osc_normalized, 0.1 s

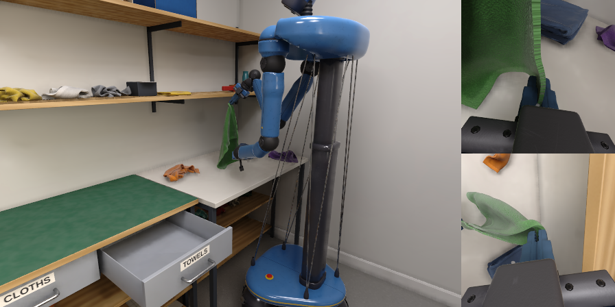R 533 -62 1250, 64 20 -74, 74 11 67, 4. L 472 -74 881, 54 -75 -39, -82 -58 -2, 7. Base. Camera -592 1381 1383, 60 -76 -25, -79 -62 1

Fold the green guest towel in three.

[0.001, -0.048, -0.008, 0.053, 0.004, -0.067, 0.96, 0.015, 0.068, 0.030, 0.069, -0.027, -0.001, 1.00, 0.000, 0.000, 0.000]
